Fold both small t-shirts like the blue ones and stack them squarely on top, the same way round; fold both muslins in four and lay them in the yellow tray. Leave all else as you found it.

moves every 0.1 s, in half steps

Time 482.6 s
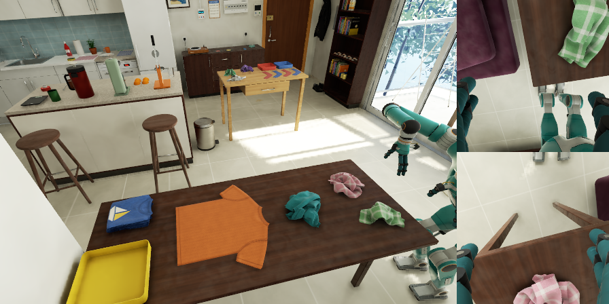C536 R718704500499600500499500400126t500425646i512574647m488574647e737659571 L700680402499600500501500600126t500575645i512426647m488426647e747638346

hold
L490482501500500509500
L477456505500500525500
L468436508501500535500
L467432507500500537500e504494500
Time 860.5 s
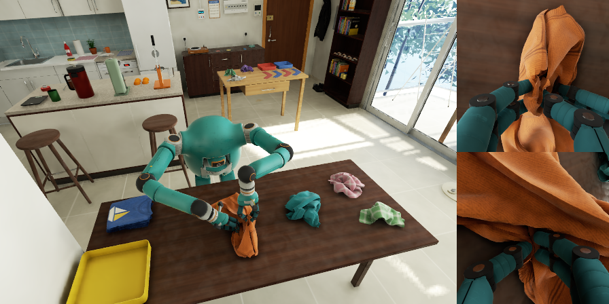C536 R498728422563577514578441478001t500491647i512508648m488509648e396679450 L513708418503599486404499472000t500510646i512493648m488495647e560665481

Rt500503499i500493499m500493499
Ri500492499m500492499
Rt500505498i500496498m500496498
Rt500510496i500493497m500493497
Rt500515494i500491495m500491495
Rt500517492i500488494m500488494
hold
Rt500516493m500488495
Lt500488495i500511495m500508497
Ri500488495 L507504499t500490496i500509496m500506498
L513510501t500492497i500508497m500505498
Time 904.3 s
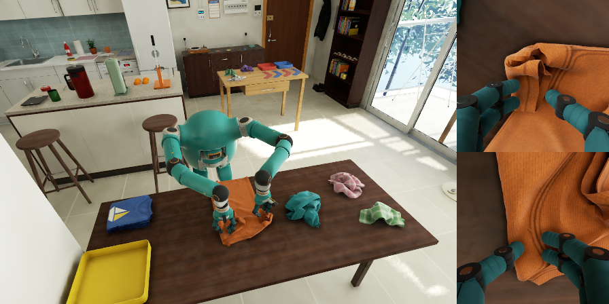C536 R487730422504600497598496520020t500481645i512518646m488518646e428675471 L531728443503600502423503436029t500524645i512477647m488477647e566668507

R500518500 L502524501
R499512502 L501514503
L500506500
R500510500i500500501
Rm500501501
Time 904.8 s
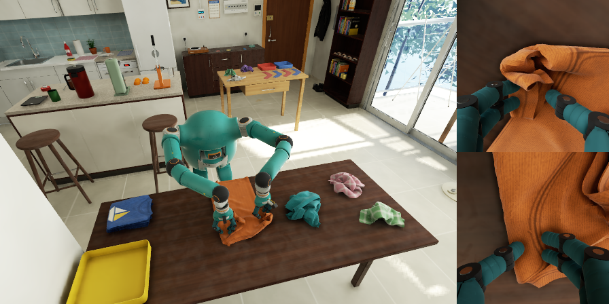C536 R487731422504600497598496520020t500481645i512518646m488518646e427675471 L531731443503600502423503436029t500524645i512477647m488477647e566669507

hold
Lt500496500i500504500m500505500
Lt500495500i500505500m500506500
L500500500i500505500
Rt500499501 Lt500495500i500505500m500506500
Ri500501501 Lt500495500i500505500m500506500
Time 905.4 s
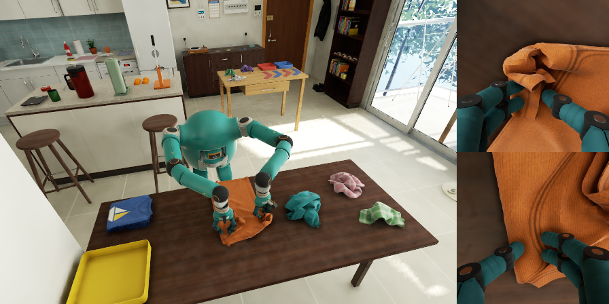C536 R487731422504600497598496520020t500481645i512518646m488517647e427675471 L531731443503600502423503436019t500519645i512482647m488483647e566669507

Lt500495500i500505500m500506500
Lt500495500i500505500m500506500
Lt500495500i500505500m500506500
Rm500502500 Lt500495500i500505500m500506500
Lt500495500i500506500m500506500
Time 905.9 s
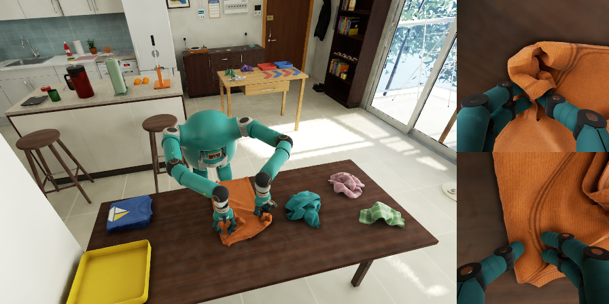C536 R487731422504600497598496520020t500481646i512518647m488518647e427675471 L531731443503600502423503436004t500512646i512489647m488492647e566669507

Lt500495500i500506500m500506500
Lt500494500i500506500m500506500
Lt500494499i500506499m500506499
Ri500502500m500501501 Lt500493499i500507499
Rt500499500 Lt500495498i500504499
Lt500490496i500507497m500509496
Lt500486493i500511495m500512494
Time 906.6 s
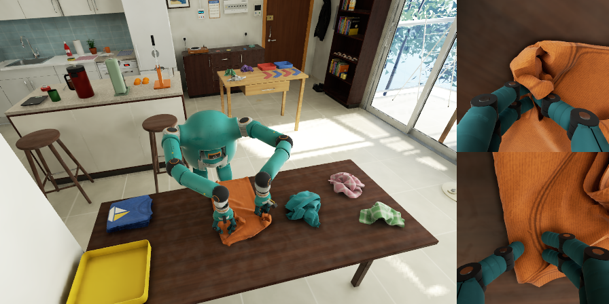C536 R487731422504600497598496520020t500481645i512518646m488518647e427675471 L531731443503600502423503436000t500507647i512495648m488496648e566669507

Lt500485493m500513494
Li500511495
L503502499
Ri500501501
Rt500499501 L502500501
L502500501
hold
Rm500501500 L502502501
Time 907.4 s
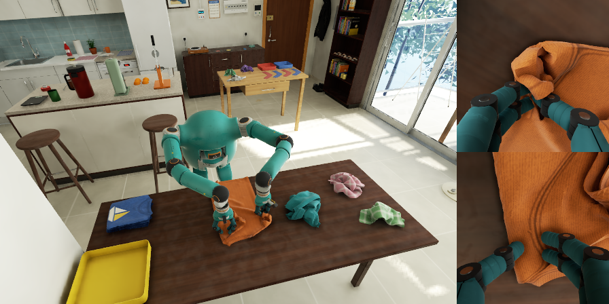C536 R487731422504600497598496520020t500481646i512518646m488518647e427675471 L532730443503600502423503436000t500507647i512495648m488496648e567669508

hold
hold
hold
Ri500502501
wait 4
L503502499
hold
hold
Rt500498500
hold
hold
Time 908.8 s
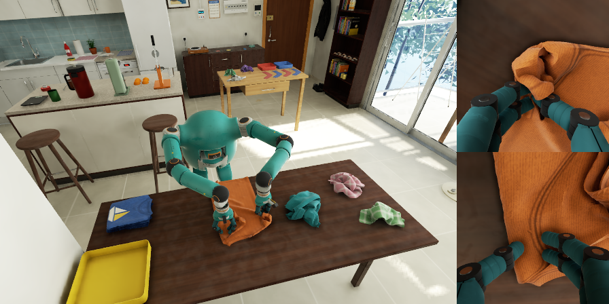C536 R487731422504600497598496520020t500481645i512518647m488518646e427675471 L532731444503600502423503436000t500507647i512495648m488496648e567669508

L506488501499500497500
Rt500499501 L511476504500500496500
L513470505500500496500
L516474504500500496500
Rm500501501 L522484505499498497500
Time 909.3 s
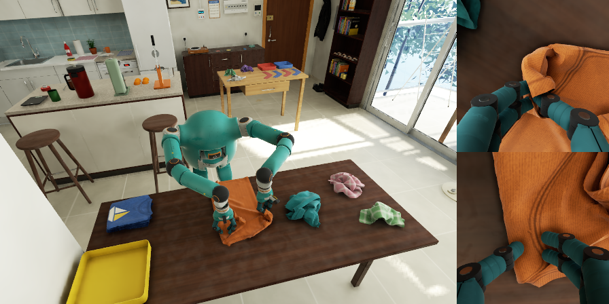C536 R487731422504600497598496520020t500481645i512518646m488518646e427675471 L535725445506600502423506436000t500507647i512495648m488496648e568666509

L529496509499496497500
L533502514500494500500
L532504513500496500500
L527508508500496500500
L519512506499496502500
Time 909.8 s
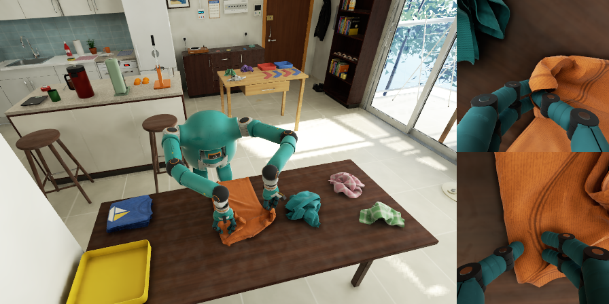C536 R487731422504600497598496520020t500481645i512518647m488518647e427675471 L543725448507600501426506433000t500507647i512495648m488496648e574666514

L519514506
L518514505500498504500
L519512503500496504500
Rm500501500 L518512505
L511508504
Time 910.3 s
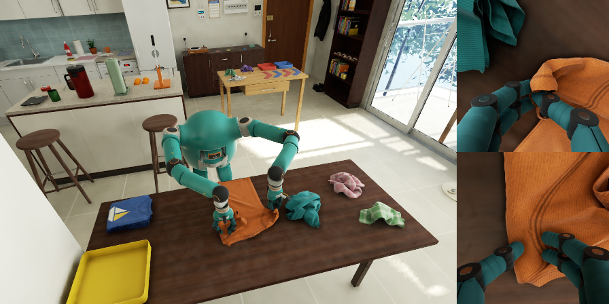C536 R487731422504600497598496520020t500481645i512518647m488518647e427675471 L547728449504600501428503431000t500507647i512495648m488496648e577668517

hold
hold
hold
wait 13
R499484502t500495501i500506501m500505500e497484501
R500458504t500494501i500507501e496470503
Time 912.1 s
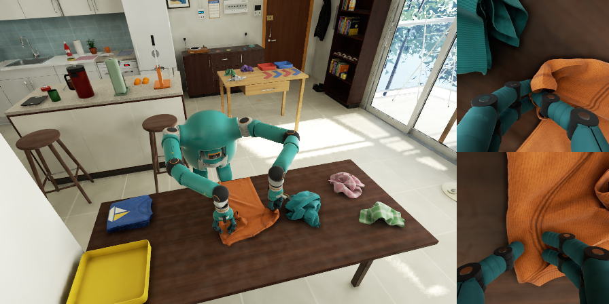C536 R487730422504600497598497520022t500480646i512520647m488519647e427674471 L548729449504600501428503431000t500507647i512495647m488496648e578668517

R499440506t500496500i500504500
R499440513t500499499i500500499m500501500
R509456542t500501499i500498499m500499500
R519472577502500501500
R523482595t500501500e471480495
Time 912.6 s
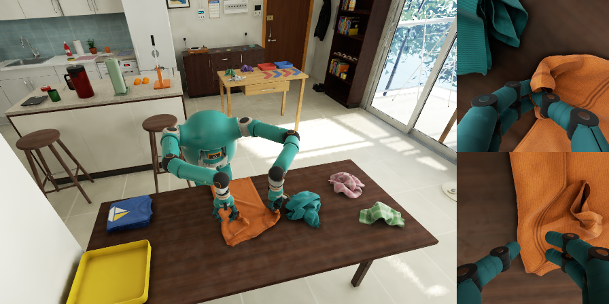C536 R489717431504600497598497521028t500477645i512522647m488522647e423667471 L548729449504600501428503431000t500507647i512495647m488496648e577668517

R524482598503500504500 L500500500
R522482597
R523482595
R523480595504500502500
R525480596e515484506
